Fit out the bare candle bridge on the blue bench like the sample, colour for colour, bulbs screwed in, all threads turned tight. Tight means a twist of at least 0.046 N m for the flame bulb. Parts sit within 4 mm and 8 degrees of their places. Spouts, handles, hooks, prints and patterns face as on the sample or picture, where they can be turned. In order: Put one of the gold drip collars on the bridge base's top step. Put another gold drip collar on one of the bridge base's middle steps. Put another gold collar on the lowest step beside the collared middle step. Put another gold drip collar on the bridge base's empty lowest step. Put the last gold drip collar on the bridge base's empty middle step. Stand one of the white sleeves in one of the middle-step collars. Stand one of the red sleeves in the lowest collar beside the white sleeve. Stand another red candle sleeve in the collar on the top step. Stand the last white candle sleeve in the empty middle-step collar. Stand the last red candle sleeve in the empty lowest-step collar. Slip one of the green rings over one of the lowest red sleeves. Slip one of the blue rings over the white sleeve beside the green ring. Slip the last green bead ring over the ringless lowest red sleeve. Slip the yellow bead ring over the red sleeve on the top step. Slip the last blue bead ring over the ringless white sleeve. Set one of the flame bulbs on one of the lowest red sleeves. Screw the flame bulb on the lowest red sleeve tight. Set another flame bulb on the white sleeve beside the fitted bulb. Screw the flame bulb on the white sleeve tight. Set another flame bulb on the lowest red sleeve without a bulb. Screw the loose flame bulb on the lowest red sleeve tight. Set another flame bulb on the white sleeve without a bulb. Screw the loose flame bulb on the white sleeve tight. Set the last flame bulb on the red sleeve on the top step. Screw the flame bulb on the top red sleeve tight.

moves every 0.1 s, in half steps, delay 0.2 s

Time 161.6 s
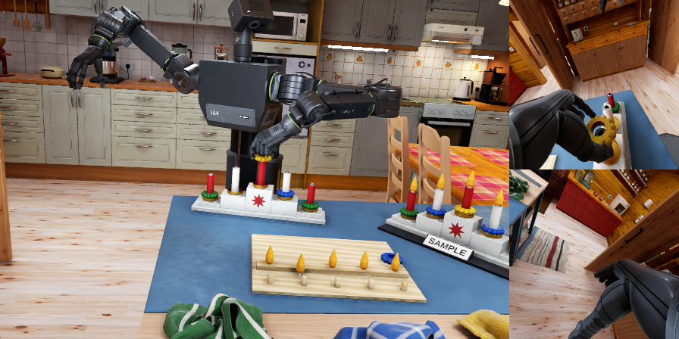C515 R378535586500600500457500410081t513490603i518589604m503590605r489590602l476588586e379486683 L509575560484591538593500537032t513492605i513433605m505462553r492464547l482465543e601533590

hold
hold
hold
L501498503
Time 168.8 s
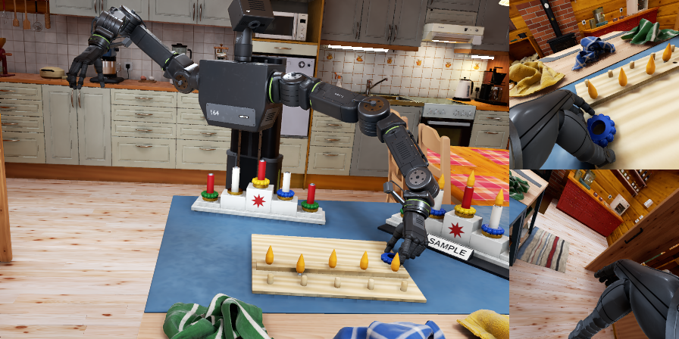C515 R378535586500600500457500410081t513490603i518589604m503590605r489590602l476588586e379486683 L588614489459591499497500600040t513497605i513426605m505464561r492466555l482467549e591543577

L461464529t500490499i500507499m500500497r500500498
L440452547500500500500i500508499r500500498l500500498
L419444565t500492499i500510499m500500497r500500498l500500498
L403440577t500491499r500500498
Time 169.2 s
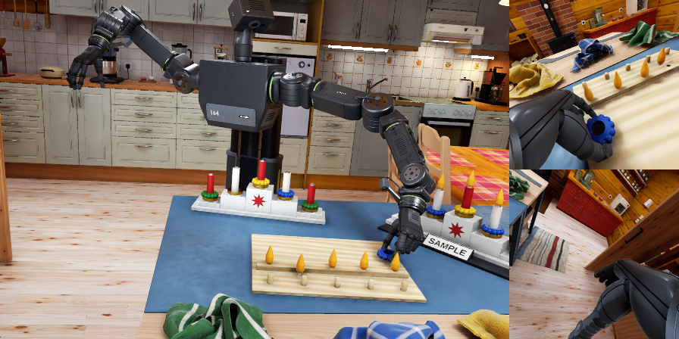C515 R378535586500600500457500410081t513490603i518589604m503590605r489590602l476588586e379486683 L585612491460591499497500600031t513491605i513431605m505464557r492466552l483467547e594540580

L394436581m500500498r500500498l500500498
L390434584m500500498r500500498l500499498
L388434585
L389436587
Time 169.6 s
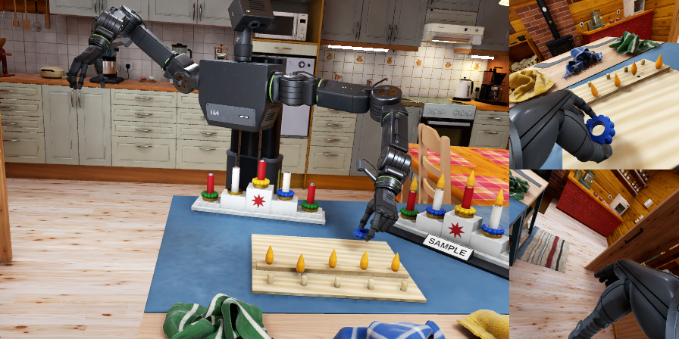C515 R378535586500600500457500410081t513490603i518589604m503590605r489590602l476588586e379486683 L571603502460592499497499600031t513491604i513431605m505464555r492467550l482467545e602535592

L389436587m500499499r500499499l500499499
L389438587499504502500
L390438586499522502500
L390442584500544500500
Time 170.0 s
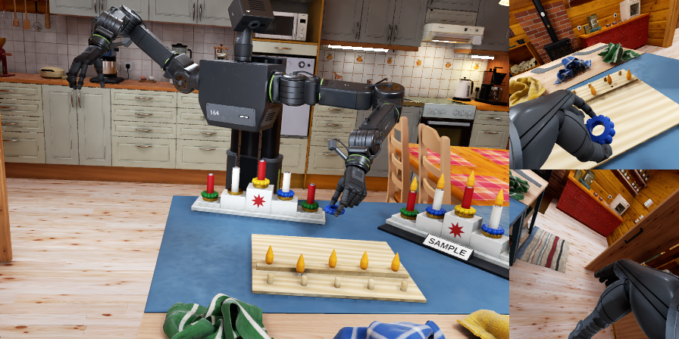C515 R378535586500600500457500410081t513490603i518589604m503590605r489590602l476588586e379486683 L554594515460592499497500600031t513491604i513431605m505463553r492466548l482466543e607533601

L396446578500568500500r499499499l500499500
L401450573502584501500
L410456565502594501500
L416460559502600501500
